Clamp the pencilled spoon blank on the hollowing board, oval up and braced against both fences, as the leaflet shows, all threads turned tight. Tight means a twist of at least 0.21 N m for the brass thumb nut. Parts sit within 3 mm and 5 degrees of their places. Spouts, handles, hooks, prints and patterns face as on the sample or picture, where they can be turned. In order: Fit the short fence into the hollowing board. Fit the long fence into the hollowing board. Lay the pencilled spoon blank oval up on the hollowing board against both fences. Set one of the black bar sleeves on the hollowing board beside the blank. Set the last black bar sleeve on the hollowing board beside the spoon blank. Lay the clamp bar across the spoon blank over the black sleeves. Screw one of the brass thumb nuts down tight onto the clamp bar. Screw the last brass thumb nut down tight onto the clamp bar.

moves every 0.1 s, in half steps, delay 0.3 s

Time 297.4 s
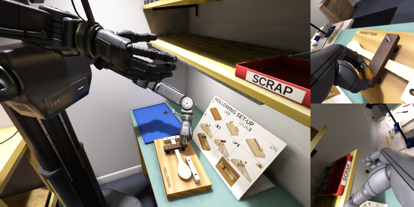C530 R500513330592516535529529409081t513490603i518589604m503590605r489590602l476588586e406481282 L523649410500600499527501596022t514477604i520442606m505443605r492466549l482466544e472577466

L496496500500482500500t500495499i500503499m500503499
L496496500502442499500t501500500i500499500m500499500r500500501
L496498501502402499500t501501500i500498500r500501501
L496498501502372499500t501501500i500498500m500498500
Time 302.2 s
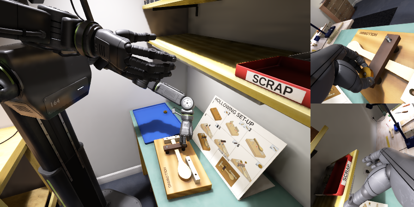C530 R499512330592516535529529409081t513490603i518589604m503590605r489590602l476588586e406481282 L523649410500600499526501596020t518476604i520443605m504444605r492464547l482465543e472578466

L497492499t500501500i500499500
L497484499t500501500i500498500m500498500
L498476501t499502500i500498500m500498500
L498468501t499505500i500495500m500495500r500500501l500500501
L498468501t497509500i500492500m500492500r500501504l500502502
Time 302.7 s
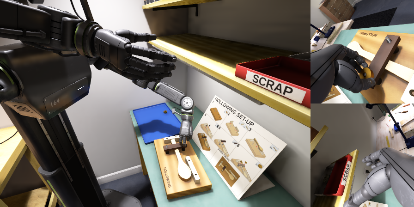C530 R499512330592516535529529409081t513490603i518589604m503590605r489590602l476588586e406481282 L523648409500600500527500596024t519479604i520442606m504442605r492464547l482465543e472577466

L497474499t496508500m501493500r500501503l501503503
Lt496505500r500502505l500501503
Lt497502500r500500503l500500502
Lr500500503l500500502
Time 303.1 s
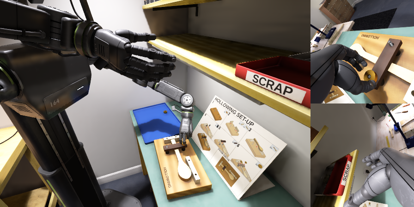C530 R499512329592516535529529409081t513490603i518589604m503590605r489590602l476588586e406481282 L523644410500600500527500596036t517485604i520435606m504436605r492465549l481466544e473576468

Li499500500r500500502
Lt499500500
L495498504500498500500t499502500i500498500m500497500r500500502l500500501
L487494520499492498500t499507500i500493500m500493500l501500501
L475488540499482498500r500500501l501500501
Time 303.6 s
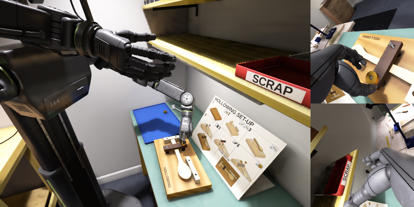C530 R499512329592516535529529409081t513490603i518589604m503590605r489590602l476588586e406481282 L523642409500600500527500596042t513488604i520433606m505434605r492466554l482467547e473576469

L466488556499470496500r500501501l500500501
L461490565498460494500l500500502
L460494567496454491500
L462496567497452488500
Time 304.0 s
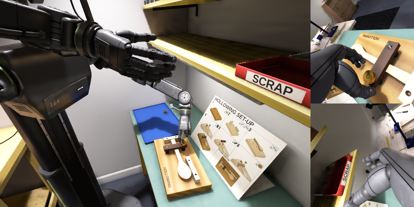C530 R499513329592516535529529409081t513490603i518589604m503590605r489590602l476588586e406481282 L520641414501600499519500598055t512494605i520427606m505427605r492466555l482467549e469574476

L464498566497450486500
L464500566497450486500
L464500568495450487500
L467502569495452487500
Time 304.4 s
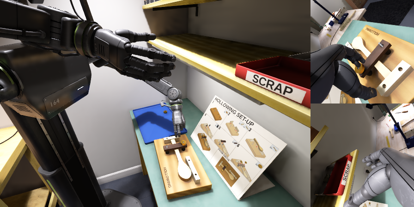C530 R499512330592516535529529409081t513490603i518589604m503590605r489590602l476588586e406482282 L515641425507600499493501600056t512495604i520426606m505427605r492466556l482467550e459569490

L467502569495452487500
L469502568494450485500
L470500566495452487500
L470500561493452488500
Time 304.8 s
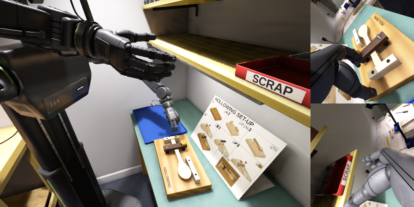C530 R499512330592516535529529409081t513490603i518589604m503590605r489590602l476588586e406482282 L511641435513599500470504595056t512495604i520426606m505427605r492466556l482467550e453562498

L472500565493452488500
L475502572496450489500
L477502582498446490500
L480502585499446492500
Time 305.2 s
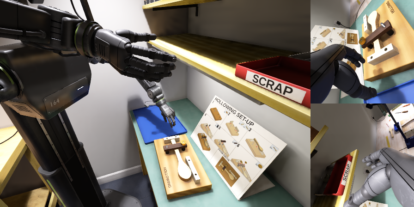C530 R499512330592516535529529409081t513490603i518589604m503590605r489590602l476588586e406482282 L506642446521598501444511582056t512495604i520426606m505427605r492466556l482467550e441557505

L481504587498446494500
L482504585498446494500
L483504582497446497500
L484506579496446500500
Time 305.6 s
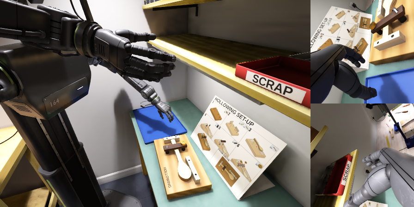C530 R499512330592516535529529409081t513490603i518589604m503590605r489590602l476588586e406482282 L503642458524597505424516563056t512495604i520426606m505427605r492466556l482467550e421565504

L486506579494446500500
L490506577493446503500
L493506576493448503500
L495504575491448506500
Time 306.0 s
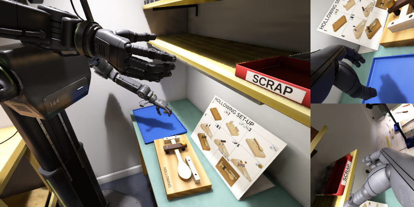C530 R499512330592516535529529409081t513490603i518589604m503590605r489590602l476588586e406482282 L501643471523597509410518539056t512495604i520426606m505427605r492466556l482467550e407573499

L497504574490448506500
L497504574490448506500
L499504574490450506500
L502506575488450509500
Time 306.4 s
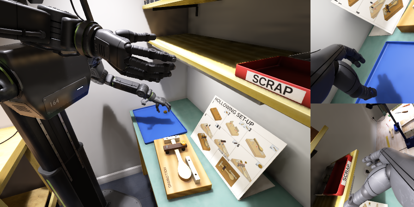C530 R499512330592516535529529409081t513490603i518589604m503590605r489590602l476588586e406482282 L501643484518598510402517511056t512495604i520426606m505427605r492466556l482467550e401578492

L503506574488450509500
L505508573488450509500
L507510572488450509500
L509514572490450508500
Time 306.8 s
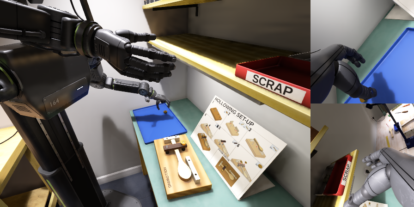C530 R499512330592516535529529409081t513490603i518589604m503590605r489590602l476588586e406482282 L501644495511599508402513483056t512495604i520426606m505427605r492466556l482467550e401583488

L508518570490450508500
L510524569490448508500
L511536565492450507500
L510546558494452507500
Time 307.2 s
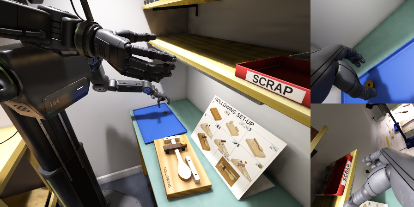C530 R499512330592516535529529409081t513490603i518589604m503590605r489590602l476588586e406482282 L502646506506600505409507459056t512495604i520426606m505427605r492466556l482467550e405587485

L508556542498464505500
L505556528499476503500
L501542514
hold
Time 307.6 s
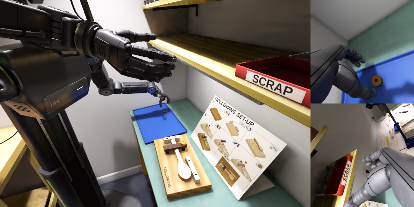C530 R499512330592516535529529409081t513490603i518589604m503590605r489590602l476588586e406482282 L504652516501600500423501436056t512495604i520426606m505427605r492466556l482467550e413591481

hold
L497502499
hold
hold
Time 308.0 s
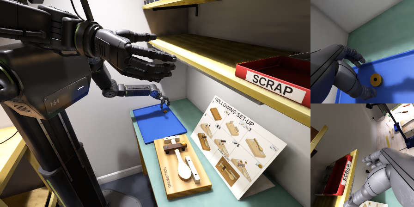C530 R499512330592516535529529409081t513490603i518589604m503590605r489590602l476588586e406482282 L504658519500600500428500431056t512495604i520426606m505427605r492466556l482467550e419594478

L497514499t500497500i500502500m500503500
L497528499501500502500t500495500i500504500m500505500
L497542499t500495500
L499546498t500495500i500504500m500505500
L497542499t500496500i500504500m501505500
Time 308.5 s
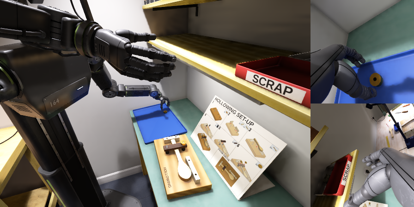C530 R499512330592516535529529409081t513490603i518589604m503590605r489590602l476588586e406482282 L504660518500600500428500431054t512494604i520427606m505428605r492466556l482467550e420594478

L497534499t500496500i500504500m501505500
L497520499t500496500i500505500m500505500
L497510499t500496500i500505500m500505500
Lt500496500i500505500m500505500
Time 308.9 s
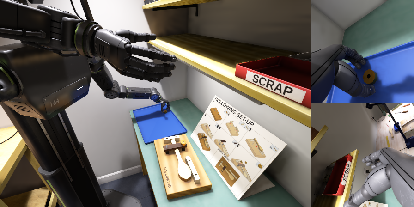C530 R499512330592516535529529409081t513490603i518589604m503590605r489590602l476588586e406482282 L504667518499600500428500431042t512488605i520432606m505434605r492466556l482467550e423595476

Lt500496500i500506500m500505500
Lt500496500i500506500m500505500
Lt500496500i500506500m500505500
Lt500496500i500506500m500505500
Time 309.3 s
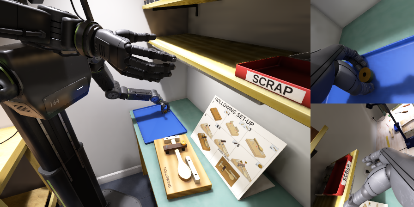C530 R499512330592516535529529409081t513490603i518589604m503590605r489590602l476588586e406482282 L504669518499600500428500431033t513484605i520437606m505440605r492466556l482467550e424595476

Lt500500499i500506500m499500500
Lt500498500i500502500m500501500
Lt501492499i500503499m500503499r500500499l500500499
L498496501t501488498i499503498m500504498r500500497l500500498
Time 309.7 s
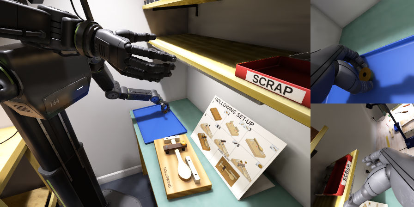C530 R499512330592516535529529409081t513490603i518589604m503590605r489590602l476588586e406482282 L504669518499600500428500431025t513481605i520444606m505444606r492466556l482467550e424595476

L498480501t501491498l501500498
L499460498t501491498i499505499l501500498
L497438488r500500498l501500498
L498422473501504497500m500504499r500500498
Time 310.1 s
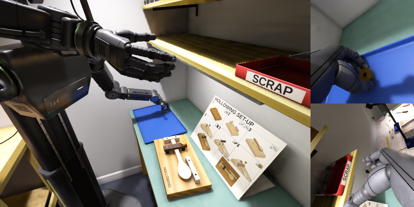C530 R499512330592516535529529409081t513490603i518589604m503590605r489590602l476588586e406482282 L504669518499600500428500431023t513481605i520445606m505445605r492466555l482467550e424595476

L495414444503514497500t501491498i499506498r500500498l500500498
L493414417506526493500t501489498m500505499r500500498l500500498e434492502
L492428387509536490500t501488497i499507498r500500498e428496492
L491442368511542485500m500505498r500500498l500500498e428500481
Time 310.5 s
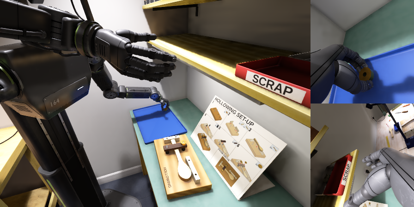C530 R499512330592516535529529409081t513490603i518589604m503590605r489590602l476588586e406482282 L504662517500600501428500431023t513480604i520444606m505445605r492467552l483467547e420595477

L488458356510544483500r500499498e434504468
L489468352510544483500l500499498e440506463
L490476349509544484500e450506466
L492480348507544486500e460504471
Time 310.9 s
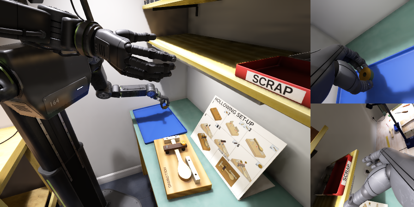C530 R499512330592516535529529409081t513490603i518589604m503590605r489590602l476588586e406481282 L504650502505600505418507443022t513480604i520445606m505446605r492467550l482467545e409594475

L492480348503544490500r500499499l500499499
L492480348500544496500
L492480350498546501500
L492480350495546504500
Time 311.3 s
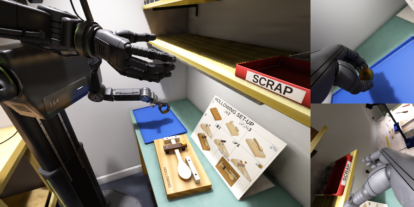C530 R499513329592516535529529409081t513490603i518589604m503590605r489590602l476588586e406481282 L503645479515599509408517465022t513480604i520445606m505446605r492466548l482466543e400595470

L492480350496546510500r499499499
L494480350495546515500
L494482350497546519500
L495482351497544520500
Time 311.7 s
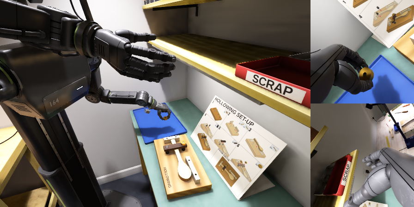C530 R499512329592516535529529409081t513490603i518589604m503590605r489590602l476588586e407481282 L502642456517598505402518487022t513480604i520445606m505446605r492465547l482465543e399596468

L494486354499544520500
L493492358500542517500
L495502373501536513500
L496514392501528508500
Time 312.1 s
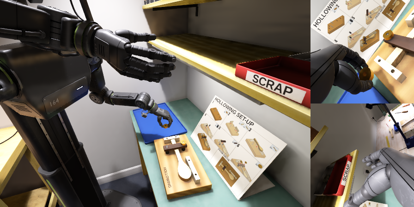C530 R499512329592516535529529409081t513490603i518589604m503590605r489590602l476588586e407481282 L502639432509600501401509511022t513480604i520445606m505446605r491464547l482465542e407598468

L496524420500518504500
L496532448
L497524471
hold
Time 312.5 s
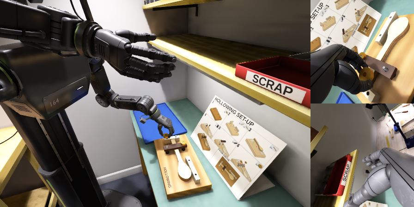C530 R499513329592516535529529409081t513490603i518589604m503590605r489590602l476588586e406481282 L501639412501600500405501530022t513480604i520445606m505446605r491464547l482465542e417601462

L498504494500502500500
hold
L498500501
hold
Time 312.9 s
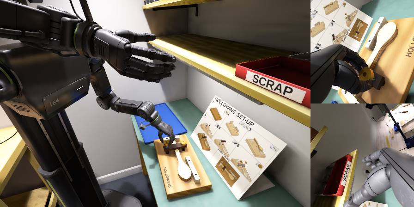C530 R499512329592516535529529409081t513490603i518589604m503590605r489590602l476588586e406481282 L501643405500600500406500534022t513480604i520445606m505446605r491464547l482465542e418603458

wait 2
L499500503
L500504506497500499500
L503506507
L502508506
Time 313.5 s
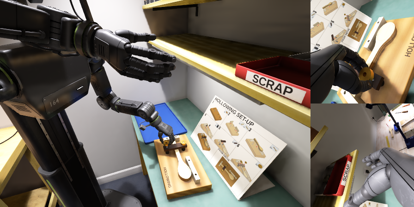C530 R499512329592516535529529409081t513490603i518589604m503590605r489590602l476588586e406481282 L501644405500600500406500535022t513480604i520445606m505446605r491464547l482465542e419603458

L501510504
L499512503
L498514501
L498514501
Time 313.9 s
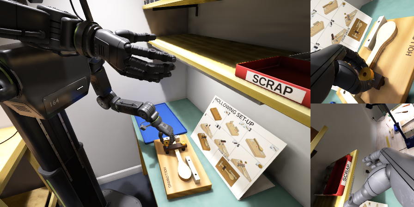C530 R499512329592516535529529409081t513490603i518589604m503590605r489590602l476588586e406481282 L501645406501600499406501535022t513480604i520445606m505446605r491464547l482465542e418603459

L498514501
L498512501
hold
L498504501
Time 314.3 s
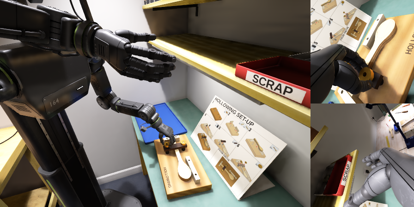C530 R499512329592516535529529409081t513490603i518589604m503590605r489590602l476588586e406481282 L501647406501600499406501535022t513480604i520445606m505446605r491464547l482465542e418603458

L498498501
hold
hold
hold
Lt500488497m500504499
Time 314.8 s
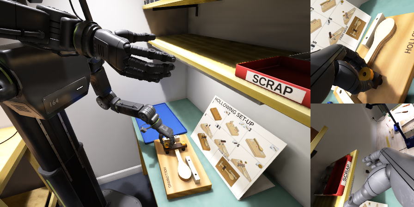C530 R499512329592516535529529409081t513490603i518589604m503590605r489590602l476588586e406481282 L501648406501600499406501535022t513480604i520445606m505446605r491464547l482465542e418603458

hold
L498500501499508498500
L498500501499522498500
L498500501502552499500
L499500498502588499500
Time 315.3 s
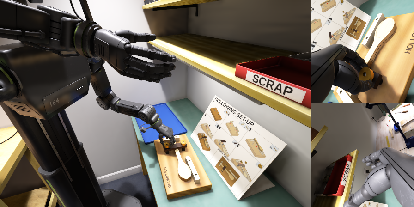C530 R499512329592516535529529409081t513490603i518589604m503590605r489590602l476588586e406481282 L501648406501600499406501535022t513480604i520445606m505445605r491464547l482465542e418603459

L497500497502616499500
L497500499500630500500e646414602
L496500501500636500500
L497500503500638500500e627434523
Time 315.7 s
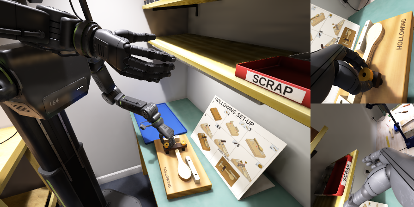C530 R499512329592516535529529409081t513490603i518589604m503590605r489590602l476588586e406481282 L501648405502600500421501562022t511480604i520445605m505446605r491464547l482465542e424600467

L497498503500638500500
L496498501498640501500
L496498500498642501500e600478437
L495498498496644501500t503488498e611464428
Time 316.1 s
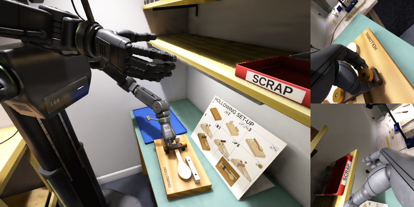C530 R499512330592516535529529409081t513490603i518589604m503590605r489590602l476588586e406481282 L501648405502600501483500599022t511480604i520446605m505446605r491464547l482465542e447587479

L496498500499620503500e600458437
L496498501499580503500
L496498501
hold
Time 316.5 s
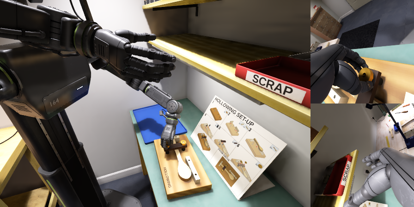C530 R499512330592516535529529409081t513490603i518589604m503590605r489590602l476588586e406481282 L501648405502600499556500583022t512481604i520446605m505446605r491464547l482465542e462582472

hold
hold
hold
L496498501502494499500t500494499i500503499m500502499
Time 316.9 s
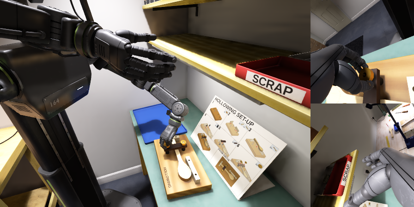C530 R499513329592516535529529409081t513490603i518589604m503590605r489590602l476588586e406481282 L501648405500600498575501566022t513481605i520445605m505446605r491464547l482465542e470578467

L499498503502480499500t501500500i500501500m500501500e499492513
L499498503500442500500t500501500i500499500m500499500
L500498504500402500500t501502500i500498500m500498500
L500498504498370501500t501502500i500498500m500498500
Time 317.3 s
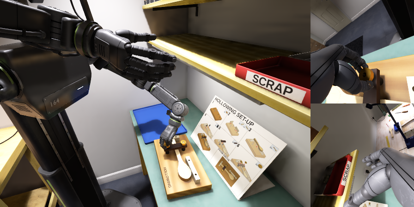C530 R499513329592516535529529409081t513490603i518589604m503590605r489590602l476588586e406481282 L501648405500600499574501567023t513481605i520445606m505446605r491464547l482465542e471578467

L500496504498354501500t501503500i500497500m500498500
L499496503498350501500t500502500i499497500m500498499
L497494499496350500500t500501500i499497500
L498494494493350498500
